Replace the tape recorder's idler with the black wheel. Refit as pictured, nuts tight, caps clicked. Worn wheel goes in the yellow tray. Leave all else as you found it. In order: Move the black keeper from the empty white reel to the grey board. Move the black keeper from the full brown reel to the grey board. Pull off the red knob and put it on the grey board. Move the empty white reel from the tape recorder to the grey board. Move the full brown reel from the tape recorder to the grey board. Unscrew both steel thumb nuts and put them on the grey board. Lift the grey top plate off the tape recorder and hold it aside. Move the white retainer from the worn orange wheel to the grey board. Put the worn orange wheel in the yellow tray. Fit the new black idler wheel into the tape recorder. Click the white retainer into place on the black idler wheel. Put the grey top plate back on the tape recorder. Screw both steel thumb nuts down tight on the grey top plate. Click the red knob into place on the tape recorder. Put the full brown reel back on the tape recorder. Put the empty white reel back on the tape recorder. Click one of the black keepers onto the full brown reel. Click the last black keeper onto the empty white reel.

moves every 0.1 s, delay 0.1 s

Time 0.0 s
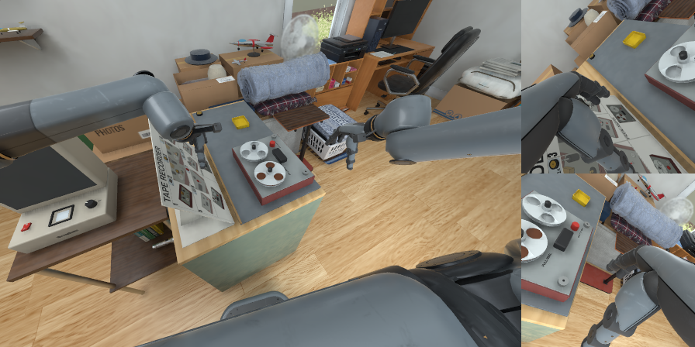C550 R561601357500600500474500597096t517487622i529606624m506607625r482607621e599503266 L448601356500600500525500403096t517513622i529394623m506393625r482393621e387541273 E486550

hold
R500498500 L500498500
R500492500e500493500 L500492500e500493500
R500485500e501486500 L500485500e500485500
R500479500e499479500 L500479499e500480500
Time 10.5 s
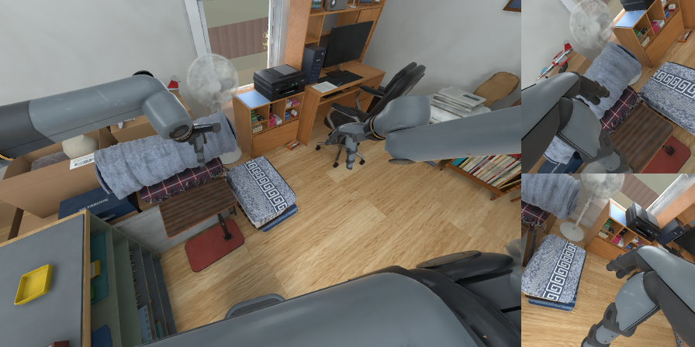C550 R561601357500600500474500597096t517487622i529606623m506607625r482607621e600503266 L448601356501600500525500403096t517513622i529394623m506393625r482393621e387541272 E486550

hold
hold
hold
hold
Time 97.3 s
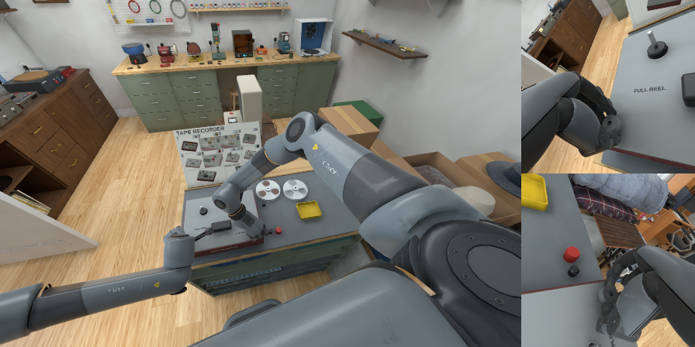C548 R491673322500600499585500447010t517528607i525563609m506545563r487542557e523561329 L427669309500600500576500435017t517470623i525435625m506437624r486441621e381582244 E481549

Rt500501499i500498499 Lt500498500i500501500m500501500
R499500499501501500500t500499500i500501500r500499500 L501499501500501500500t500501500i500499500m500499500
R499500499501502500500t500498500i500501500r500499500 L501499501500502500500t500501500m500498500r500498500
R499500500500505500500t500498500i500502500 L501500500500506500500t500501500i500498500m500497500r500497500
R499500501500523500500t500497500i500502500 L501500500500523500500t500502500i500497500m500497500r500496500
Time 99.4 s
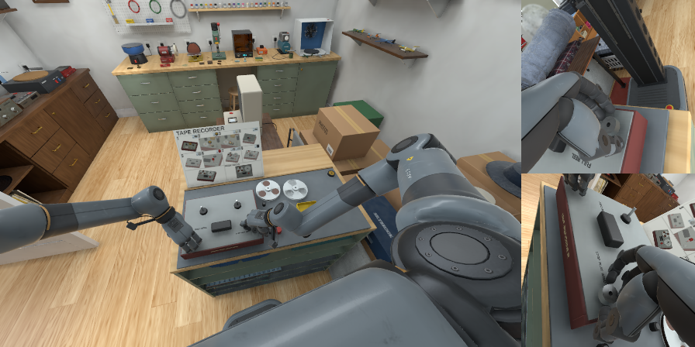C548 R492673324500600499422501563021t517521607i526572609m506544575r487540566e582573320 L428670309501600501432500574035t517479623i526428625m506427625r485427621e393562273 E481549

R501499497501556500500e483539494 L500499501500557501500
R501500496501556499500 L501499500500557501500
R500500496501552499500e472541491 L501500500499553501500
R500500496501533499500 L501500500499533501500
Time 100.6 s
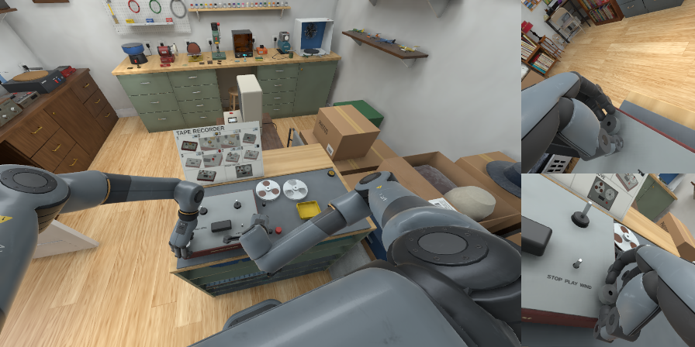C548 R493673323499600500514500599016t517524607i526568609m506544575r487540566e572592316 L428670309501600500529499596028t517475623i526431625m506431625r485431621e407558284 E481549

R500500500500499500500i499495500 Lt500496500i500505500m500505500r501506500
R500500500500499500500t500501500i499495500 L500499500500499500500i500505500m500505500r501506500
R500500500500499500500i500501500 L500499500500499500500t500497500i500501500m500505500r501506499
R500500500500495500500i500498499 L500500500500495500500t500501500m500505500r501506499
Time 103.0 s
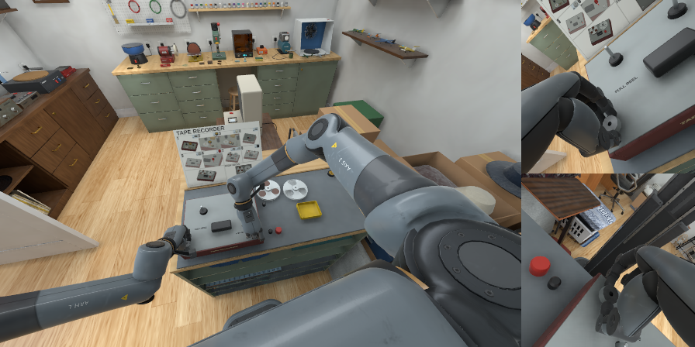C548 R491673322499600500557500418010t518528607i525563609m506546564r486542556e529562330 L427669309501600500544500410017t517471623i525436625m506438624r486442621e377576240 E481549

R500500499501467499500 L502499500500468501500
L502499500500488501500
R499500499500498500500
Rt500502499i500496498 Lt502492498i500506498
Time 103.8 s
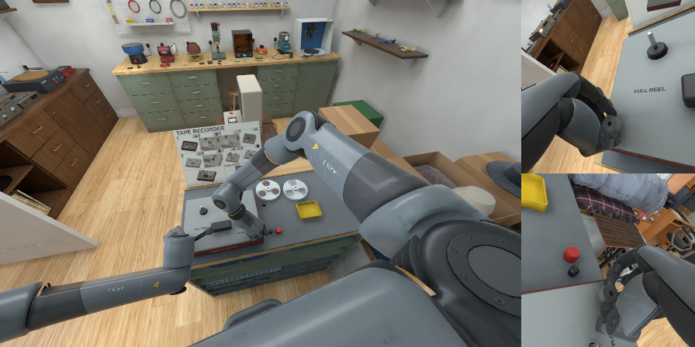C548 R491673322500600500584500446011t518528608i525564609m506546564r486542556e523560329 L427669309500600500575500434019t516472624i525435625m506437625r486442621e381581244 E481549

R499500500500505500500t500498500i500502500 L501500500500505500500t500502500i500498500m500498500r500497500
R499500500500524500500t500497500i500502499 L500500500500524500500t500502500i500498500m500497500r500497500
R499500501500544500500t500494500i501506499m500499502r500499502 L499500500500543500500t500506500i501494500m500493500r499493500e484471484
R499500502500553500500i501507499m500499505r500499505 L500500499500553500500t500507500i501493500m500492500r499488500
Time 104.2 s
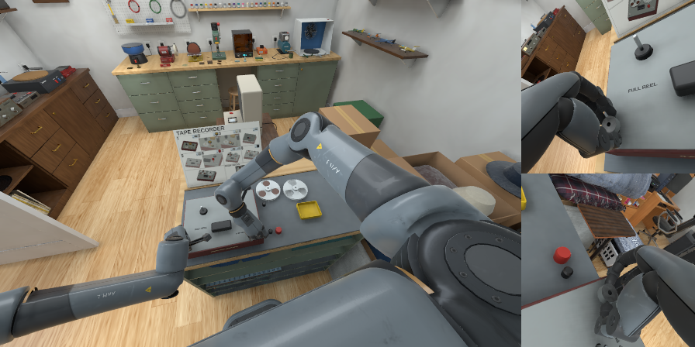C548 R491673322500600500560500420016t518524607i526567609m506545564r487542557e530563330 L427669309499600500548500412025t516474624i525432625m506433625r486438621e377575240 E481549

R500500502500556500500i501505500m500500506r500500506 L500500499500556499500t500505500i500495500e487467484
R501500502500556501500m500500506r500499506 L499500499500557499500i500498499
R501500503500556501500m500500505r500499505e549499500 L499499499499557499500
R501500503500557501500i500499500m500499505r500499504 L499500499499556499500
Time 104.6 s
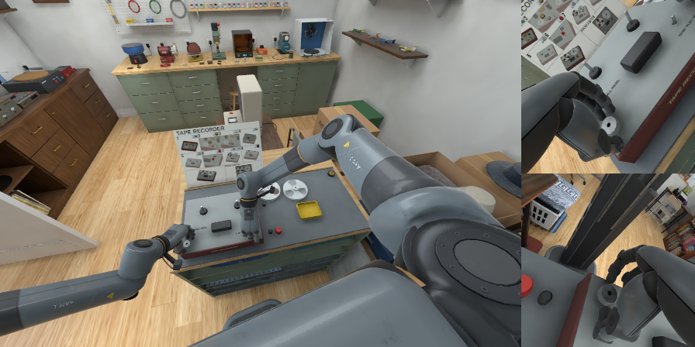C548 R490673323501600500480500402021t518521607i526572609m506545571r487541564e549564332 L428669309499600500465500406035t516479624i526427625m506427625r485427621e373563237 E481549

R501500503500557501500 L499500500500556499500
R502500502500556501500 L499500500499557499500
R502499501500556501500r500500501 L499499500499557500500
R502499501500557501500 L499499500499556500500
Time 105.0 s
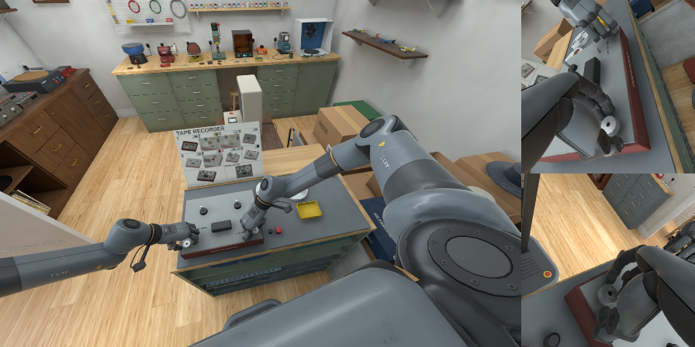C548 R490673324501600500413500451021t518521607i526571609m506544575r487540566e570563328 L428669309500600501406500466036t516479624i526427624m506427625r485427621e376559249 E481549

R503500501500557501500 L499500500499556500500
R503500500501556501500 L500500501499557500500
R503500499501556500500 L500500501499557500500
R503500498501557500500 L500500501499556501500
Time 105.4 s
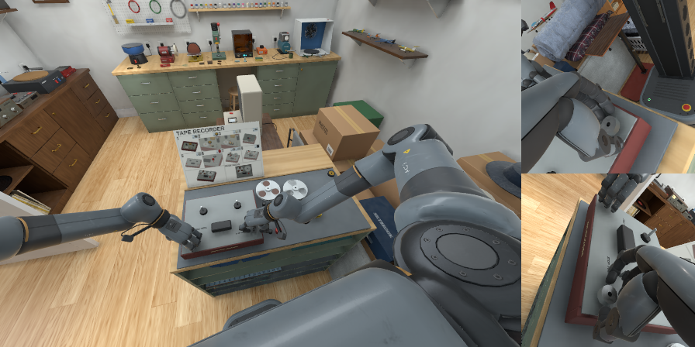C548 R491673325500600499406500534021t518521607i526571609m506544575r487540567e581567322 L428670309501600501413500549036t516479624i526427624m506427625r485427621e387562266 E481549

R503500498501557500500e502531490 L501499501499556501500
R502499497501556500500 L501499501499557501500
R501499497501556500500e482539494 L501500501499557501500
R501500497501556499500 L500500500500556501500
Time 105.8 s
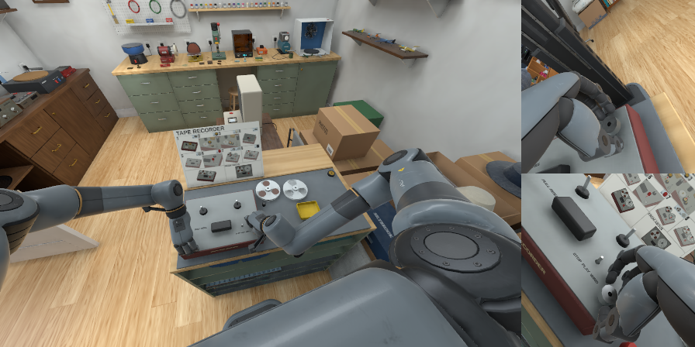C548 R492673324499600498465501594021t518521607i526571609m506544575r487540567e579581318 L428670309501600501480500598036t516479624i526427624m506427625r485427621e400561279 E481549

R500500497501552499500e472541491 L500499500500552500500
R500499496501533499500 L500499500499533500500
L500500500499512501500
hold
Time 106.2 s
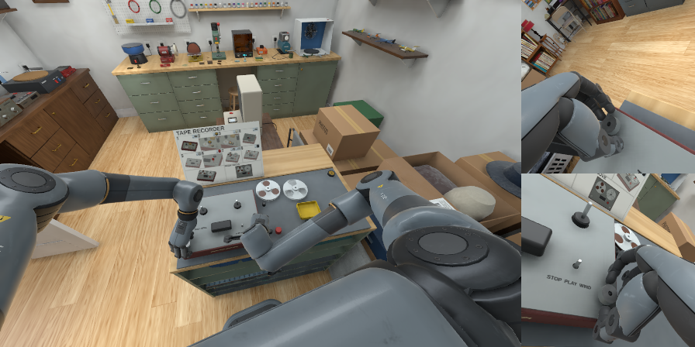C548 R493673323499600499515501599021t518521607i526571609m506544575r487540567e572592316 L428669309501600500530500595036t516479624i526427624m506427625r485427621e407558285 E481549

L501500500
Rt500503500i500497500 Lt501496500i500502500m500503500r500503500
Rt500505500i500495500 Lt501494500i500504500m500506500r501506500
L500500500500499500500
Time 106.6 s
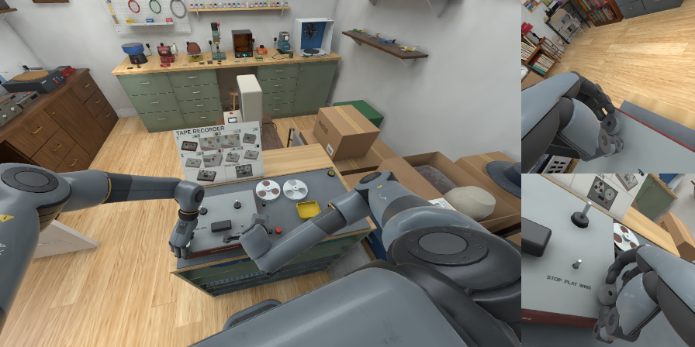C548 R493673323499600500515500599017t518523607i526569609m506544575r487540567e572592316 L428669309501600500530500595031t517477624i526429624m506430625r485430621e407558285 E481549

R500500500500499500500i500495500 Lt500495500i500504500m500506500r501506500
R500500500500498500500t500502500i500495500 L500500500500498500500t500496500i500504500m500506500r501506500
Ri500495500 Li500504500m500506500r501506500
R500500500500499500500t500498500i500499500 L500500500500499500500t500497500i500504500m500506499r501506500
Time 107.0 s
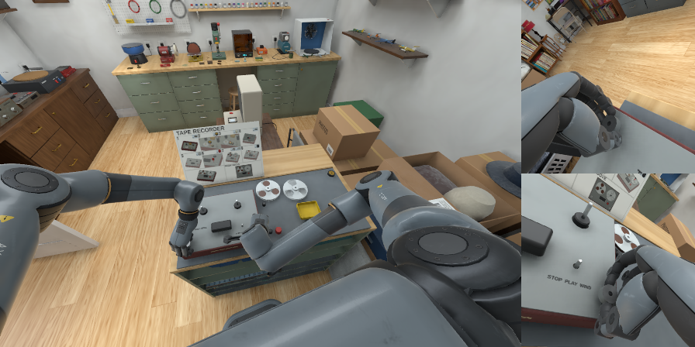C548 R493673323499600500513500599012t518526608i526565609m506544575r487540567e572592316 L428669309501600500528500596020t517472624i525433624m506436625r486437621e407558284 E481549

R500500499500498500500t500500499i500498498m500500499r500500499 L500500500501499500500t500501500i500499500m500502499
R500500499500495500500t500503498i500496497m500500497r500500497 L500500500501495500500t500496499i500501500
R500500501500478500500t500504499e510482506 L500500500500478500500t500492498i500503499m500502499
R499500502500459500500i499495498m500500497r500500497 L500500500500459500500t501490497i500505498m500504498
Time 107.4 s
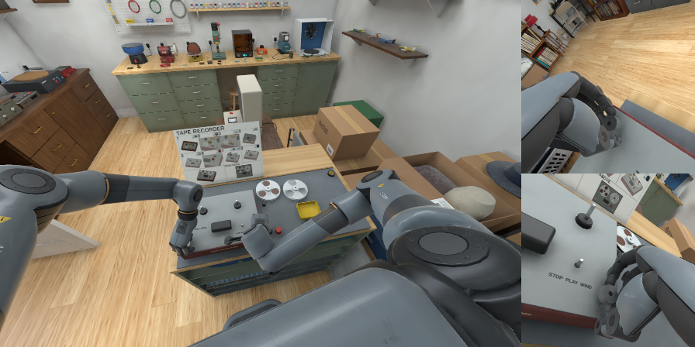C548 R492673323500600500497500600011t518527607i526564608m506544572r487541564e574589317 L428669309501600500513500599019t517470623i525433625m506437625r486441621e405559283 E481549

R499500502500448500500t500503500m500500497r500500497e523461508 L499500499500448500500i500506499
R499499501500444500500t500505499i499495499m500500497r500500497 L499500499500444500500t502491498m500505499
R499499501499443501500m500500497r500500497e515461506 L499500499500444499500m500504499
R499500501499443501500t501505498i500494498m500500497r500500497 L499500498500444499500e467499467
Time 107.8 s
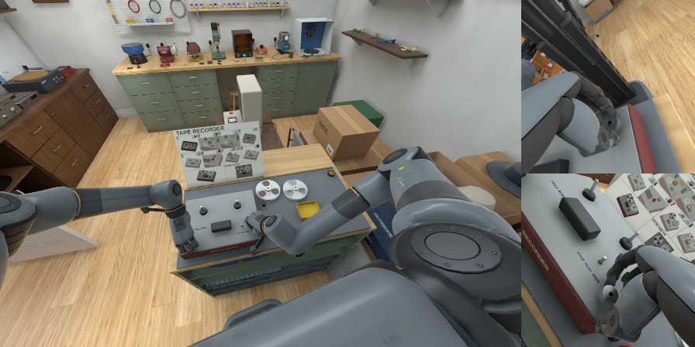C548 R492673324500600500425500566009t517528607i525563608m506544569r487541561e582572320 L428669309500600500436500577017t516470623i525435625m506439625r486441621e393563272 E481549

R498500501499444500500m500500497 L499500498500443500500
R498500500499444500500m500500497r500501497 L499500498500443500500
R498500500499443501500m500500497 L500500498501444499500
R498499499499443500500 L500500498501444499500
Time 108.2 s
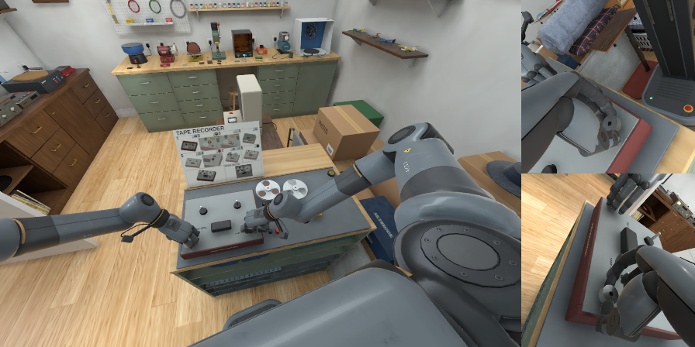C548 R491673324500600500401500486009t518528607i525563608m506544565r487541558e577563325 L427669309499600500400499502017t516470623i525435625m506439625r486441621e380561256 E481549

R498499499500443500500m500501498r500501499 L501500498501443499500
R498500499499444500500 L501500498501443500500t504490498m500503499
R499500498499444499500 L501500498501444500500
R499500498500443499500 L502500498501444500500
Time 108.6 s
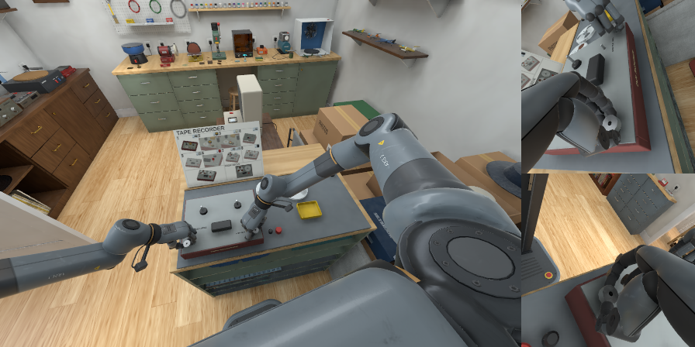C548 R491673323499600500445499416009t518528607i525563608m506545563r486542557e559563331 L427669309499600500434500425017t517470623i525435625m506439625r486441621e374560241 E481549

R499500498500443499500 L502500498500444500500
R499500498500443499500 L503500499500443500500
R500500498500443499500 L503500499501443500500
R500500498500443499500 L503499500501444500500e510531511
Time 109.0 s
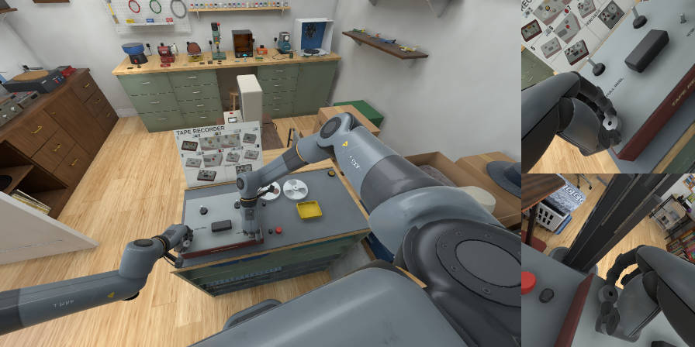C548 R491673323499600500528500404010t518528607i525563608m506545563r486542557e538563332 L427669309500600500514500401017t517470624i525435625m506439625r486441621e374568237 E481549

R501500498500443499500 L503499500501444501500
R501500498501447500500 L503500501500448501500e519535521
R500500499501467500500 L503499500500468501500
R500500500500489499500 L503499500500489501500
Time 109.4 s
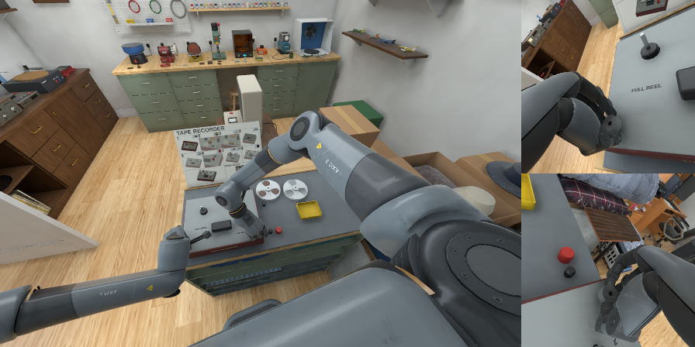C548 R491673322500600500584500445010t518528607i525563608m506545563r486542557e524560329 L427669309500600500574500433017t517470624i525435625m506439625r486441621e380581244 E481549

hold
R499500499t500503499i500496499r500501500
Rt499501500i500497500m500500501r500500501
Rt499501499m500499503r500500502
Rt500501499i500498499m500500501r500499501 Lt501495499i500503499m500501500
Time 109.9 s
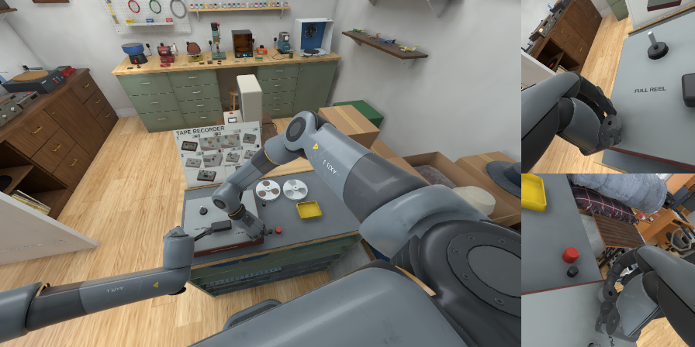C548 R491673322500600500584500446010t518528608i525563609m506545564r486542558e524560329 L427669308500600500576500435017t517470624i525434625m506439625r486441621e380581244 E481549

Rt500500499i500499499m500500499r500500499 Lt500501500i500501500m500501500
R500500500500501500500t500499500i500500499 L502500501500502500500i500499500m500499500r500499500
R500500500t500498500i500501500 Lt500502500i500498500m500498500r500498500
R499500500500512500500t500497500i500502500 L501500501500512500500t500502500i500497500m500497500r500497500
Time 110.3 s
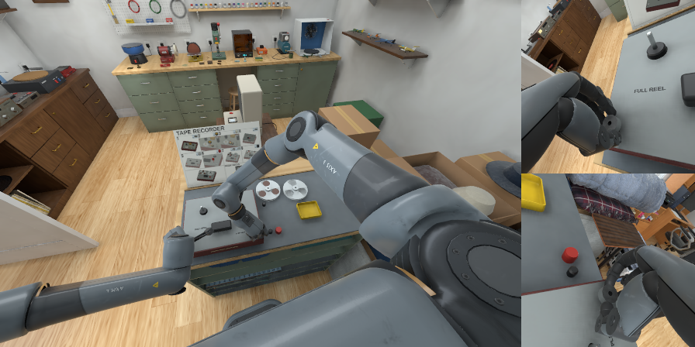C548 R491673322500600500584499445012t518527607i526564609m506545563r486542557e524561329 L427669309500600500575500433020t517471624i525433625m506437625r486440621e380581244 E481549

R499500500500531500500t500497500i500503500 L501500501500531500500t501503500i500497500m500497500r500496500
R499500501500544500500t500495500i501507500m500499504r500499504 L500499500500544500500t500507500i501493500m500490499r499489500e484469485
R499500502500549500500i501507500m500499507r500498506 L500499499500549499500i500496500r499489500
R500500502500550501500i501504500m500498508r500498507 L500500499500551499500m500494500
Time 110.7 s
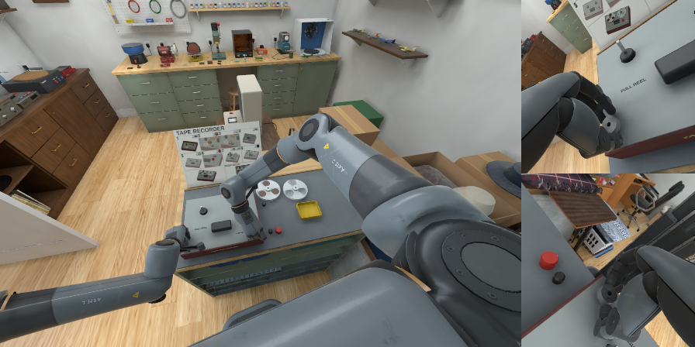C548 R490673322501600500539499408019t518522607i526571609m506544567r487541560e535564331 L427669309499600500525500403033t517477624i526427625m506429624r485431621e375570238 E481549

R501500502500550501500m500500506r500499505 L500500499500551499500e493475492
R501500502500550500500m500501505r500500504 L500499499500551499500
R501500502500551500500m500501503e545497497 L499500500500551499500
R501500503500551501500r500500502 L499500500499550499500
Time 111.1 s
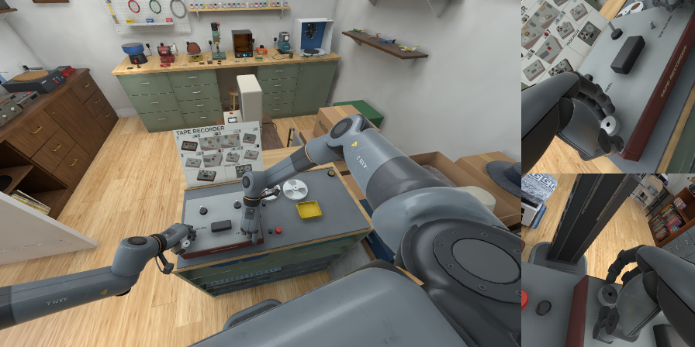C548 R490673323501600500464500407021t518521607i526572609m506544574r487540566e554564332 L427669309499600501450500413035t517479624i526427625m506427625r485427621e373561238 E481549

R501500502500550501500m500500501 L500500500499550500500
R502500501500550501500 L500499501499550500500
R502500501501550501500 L500500500499550499500
R502500501501550501500 L499500500499551499500
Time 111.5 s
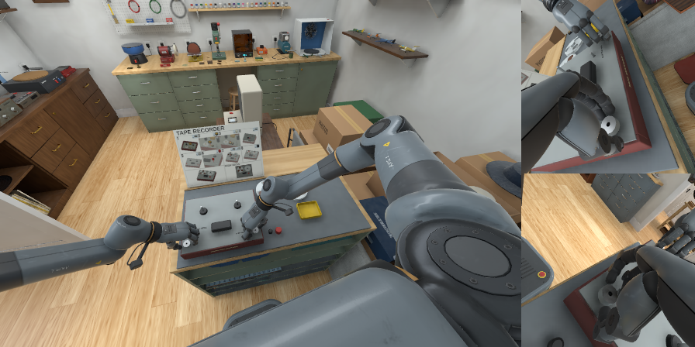C548 R490673324501600499409500458021t518521607i526572609m506544575r487540567e571563327 L427669309500600501404500472035t517479624i526427625m506427625r485427621e377559249 E481549

R502499500500551501500 L500500501499551500500
R502499500500551500500 L500499501499550500500
R503500499501550500500 L500500501499550500500
R503500498501538500500 L500500501499539501500
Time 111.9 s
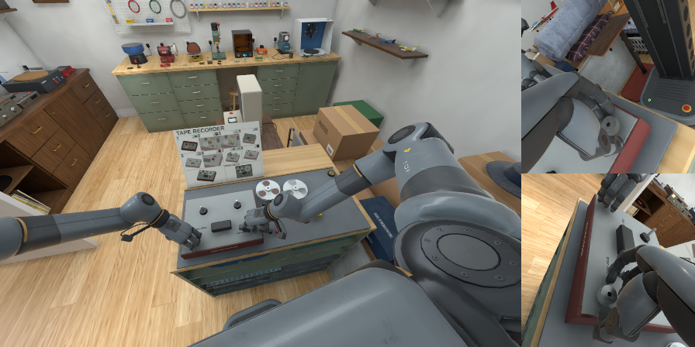C548 R491673324500600499406500533021t518521607i526572609m506544575r487540567e581566322 L427669309501600501411500546035t517479624i526427625m506427625r485427621e386562265 E481549

R502500499501518500500 L501499501500519501500
hold
hold
hold
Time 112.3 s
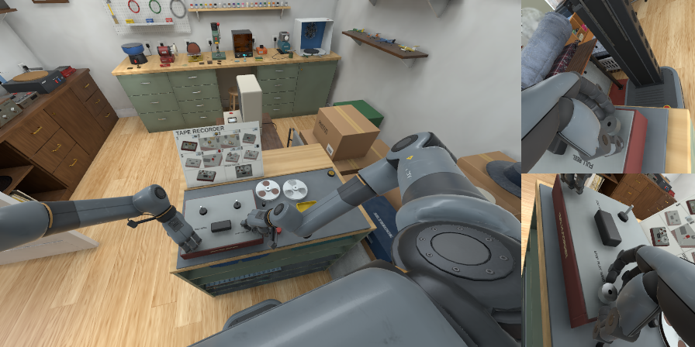C548 R492673324500600499412500548021t518521607i526572609m506544575r487540567e582568321 L427669309500600501420500561035t517479624i526427625m506427625r485427621e389562269 E481549

hold
Rt500502500i500497500 Lt500496500i500504500m500503500r500504500
Rt500505500i500495500 L501500500500499500500t500494500i499506500m500506500r501506500
R499499499500499500500 Lt500494500i499506500
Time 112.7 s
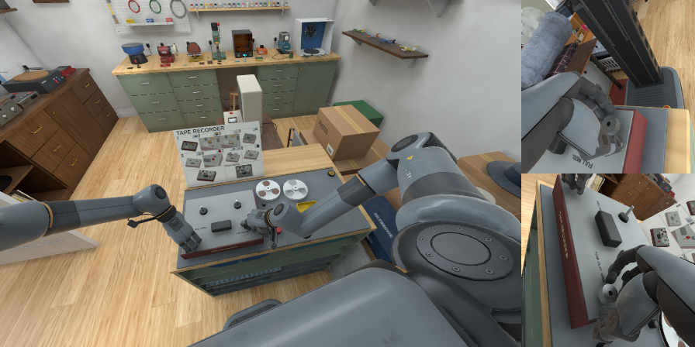C548 R492673324500600499412500547018t518523607i526569609m506544575r487540567e582568321 L427669309500600501420500560030t517476624i526430625m506430625r485430621e389562268 E481549

R499499499500498500500i500495500 L500500499500499500500t500495500i499506500m500506500r501506500
R499500500i500495500 L499500500500498500500t500496500i499506500m500506500r501506500
R500500501500499500500t500501500i500495500 Lt500499500i499506500m500506500r501506500
R500500500t499502500i499495500 L500500500500499500500t500501500i500502500m500506500r501506499
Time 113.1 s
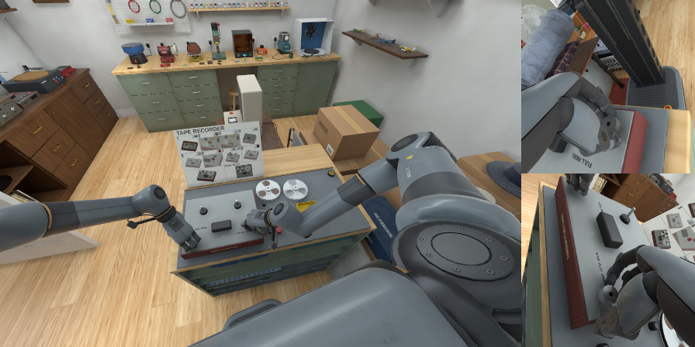C548 R492673324500600499411500545012t518526607i525564609m506544575r487540567e582568322 L428669309500600501419500558020t516472624i525435626m506437625r486438621e388562268 E481549

R500500500500495500500t500499500i500499499 L500500500500496500500t501497499i500504499m500501499r501506499
R499500500500480500500t500501499i500497498m500500499r500500499 L499501500500480500500t501492498i500505498m500501499
R499501500500463500500t501504498i500495497m500500497r500500497 L499501500500463500500t501487497i499507498m500501498r500502500
R498500499500454500500 L499500499500454500500m500502499
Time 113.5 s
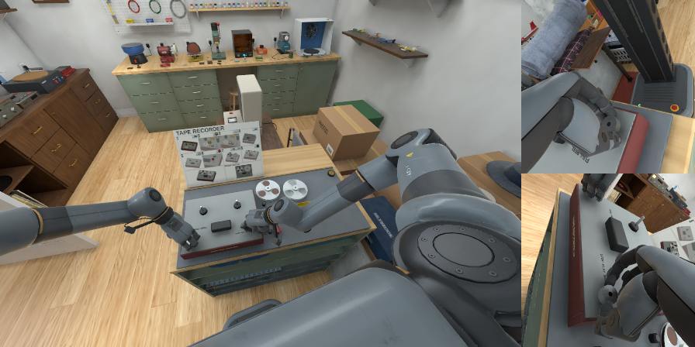C548 R491673324500600500401500517011t518526607i525563609m506544574r487540566e580565323 L427669309500600500405500532018t516472623i525436625m506437625r487443621e384561262 E481549

R498499499500451500500t500505499i499494498m500500497r500500497 L500500499501450500500t502489497i499508498m500503499
R498500499499450500500t500505499m500500497r500500497e473495513 L500500499501449500500
R498500499499449500500m500500497r500500497 L500500499501450499500
R498500499500449499500m500500497r500500497 L500500499501450499500
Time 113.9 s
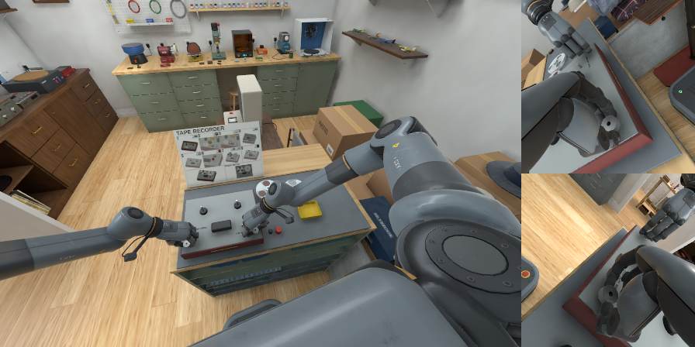C548 R490673324499600500417499445010t517528607i525563609m506544570r487540562e569563328 L427669309500600500409500458017t516471623i525436625m506437625r487443621e376560247 E481549

R498500498500449499500m500500497r500500497 L500500499500449500500
R499500498499449499500 L501500500500449500500
R499500498499449499500m500500497r500501498 L501500500501449500500
R499500498500450499500 L501500499501450500500
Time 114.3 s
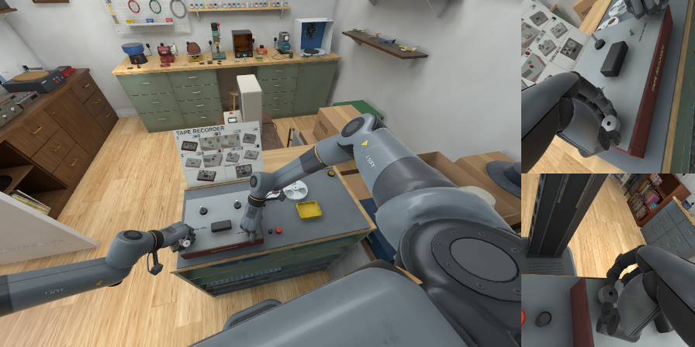C548 R490673323500600500479500402009t517528607i525563609m506544567r487541559e550564332 L427669309500600500464500407017t516471623i525436625m506438625r487443621e373562237 E481549

R500500498500450500500 L501499499501450500500
R500500498500449500500m500501498r500501499 L501499499500449501500e507525507
R500500498501449499500 L502500500500449501500
R501500498501449499500 L502500500500450501500e515532519
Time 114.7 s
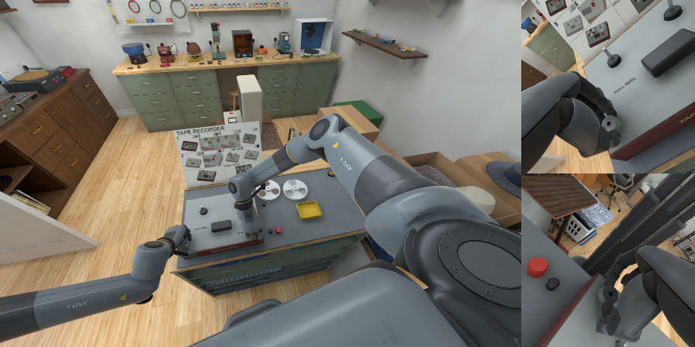C548 R491673322499600500552500415010t517528607i525563609m506545564r487542557e533563331 L427669309501600500539500408017t516471623i525436625m506438625r487443621e376573239 E481549

R501500499500453499500 L501500499500453501500
R500500499500471499500 L502499499500471501500
R499500499500490499500 L502500499500490501500
hold
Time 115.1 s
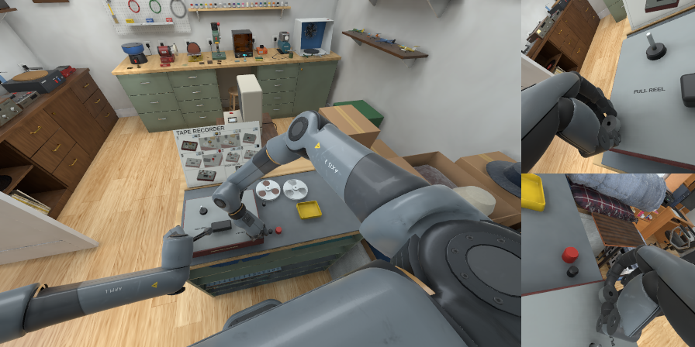C548 R491673322500600500584500446010t517528607i525563609m506545564r487542557e524561329 L427669309500600500576500435017t516471623i525436625m506438625r487443621e380581244 E481549

L501500500
hold
R500498499 L500498500
R500496499 L500495500
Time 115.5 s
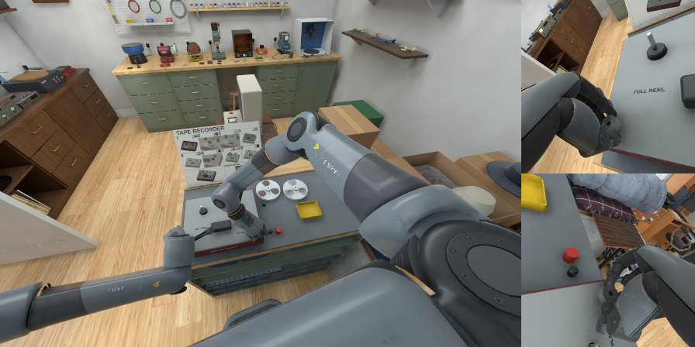C548 R491672322500600500584499446010t517528607i525563609m506545564r487542557e524561329 L427668309500600500575500434017t516471623i525436625m506438625r487443621e381581244 E481549

R499494500 L500494500
R500494500 L500494499
R500495500 L500495500e499495502
R500495500 L500495500
